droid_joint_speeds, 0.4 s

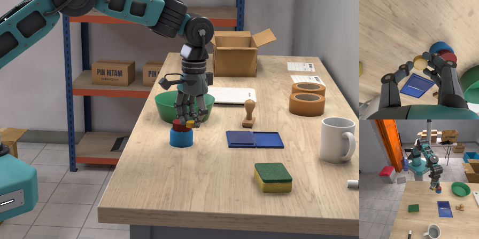R joints -66 48 67 0 65 -103, 261 552 83, 0 0 -100, -98 18 0, 26, tips 0 -18 121, 19 13 122, 0 22 124, -19 14 122. Camera 1245 -449 554, -68 66 -32, 69 72 1

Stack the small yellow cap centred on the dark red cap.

[-0.20, -0.03, -0.01, 0.00, 0.04, 0.21, 0.90, 0.000, 0.000, 0.000, 0.000, 0.000, 0.000, 0.000, 0.000, 0.000, 0.000, 0.000, 0.000]
